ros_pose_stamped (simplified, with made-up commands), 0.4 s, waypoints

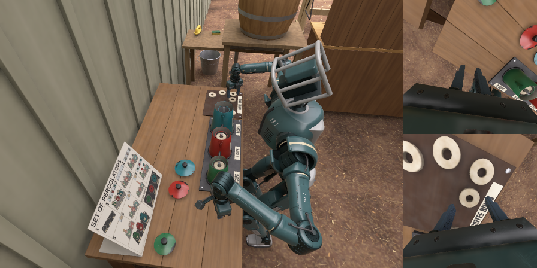R 289 -566 54, 0 -1 -100, -82 -57 0, 69. L 331 429 223, 1 0 -100, 36 -93 0, 24. Base. Camera 347 860 1103, 8 -69 -72, -99 -12 0
right_pose: {position: {x: 0.2885, y: -0.5659, z: 0.0536}, orientation: {x: 0.886, y: -0.464, z: 0.001, w: 0.003}}
right_gripper: {position: 0.0693}
left_pose: {position: {x: 0.3306, y: 0.4291, z: 0.2226}, orientation: {x: 0.983, y: 0.184, z: 0.004, w: 0.001}}
left_gripper: {position: 0.0235}
base: {forward: 0.0000, left: 0.0000, turn_left: 0.000}

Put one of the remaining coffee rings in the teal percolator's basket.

right_pose: {position: {x: 0.2896, y: -0.5650, z: 0.0153}, orientation: {x: 0.884, y: -0.468, z: 0.000, w: 0.003}}
left_gripper: {position: 0.0241}
base: {forward: 0.0000, left: -0.0001, turn_left: 0.000}
